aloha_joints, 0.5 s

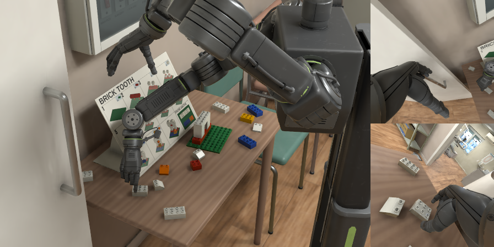R joints 49 20 -77 48 104 -53 -88, 514 -89 39, 0 1 -100, -7 100 1, 33, tips 12 8 104, 13 70 105, 5 37 62, -8 34 56, -18 33 50. L joints 138 28 -115 117 90 -68 86, 471 54 517, 0 0 -100, -100 0 0, 81, tips 13 10 103, 18 -89 104, 3 -90 105, -11 -90 102, -24 -88 86. Torso joints 813. Base. Camera 248 1093 1058, 8 -83 -55, -100 -10 0
[2.415, 0.495, -2.016, 2.040, 1.572, -1.183, 1.506, 1.00, 0.013, 0.010, 0.103, 0.018, -0.089, 0.104, 0.003, -0.090, 0.105, -0.011, -0.090, 0.102, -0.024, -0.088, 0.086, 0.851, 0.355, -1.344, 0.836, 1.824, -0.924, -1.530, 0.40, 0.012, 0.008, 0.104, 0.013, 0.070, 0.105, 0.005, 0.037, 0.062, -0.008, 0.034, 0.056, -0.018, 0.033, 0.050, 0.813, 0.000, 0.000, 0.000]

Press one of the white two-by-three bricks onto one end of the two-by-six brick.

[2.415, 0.495, -2.015, 2.040, 1.572, -1.183, 1.506, 1.00, 0.013, 0.010, 0.103, 0.018, -0.089, 0.104, 0.003, -0.090, 0.105, -0.011, -0.090, 0.102, -0.024, -0.088, 0.086, 0.827, 0.284, -1.321, 0.693, 1.836, -0.934, -1.633, 0.25, 0.013, 0.016, 0.104, 0.013, 0.061, 0.105, 0.005, 0.037, 0.063, -0.008, 0.034, 0.056, -0.017, 0.033, 0.050, 0.813, 0.000, 0.000, 0.000]
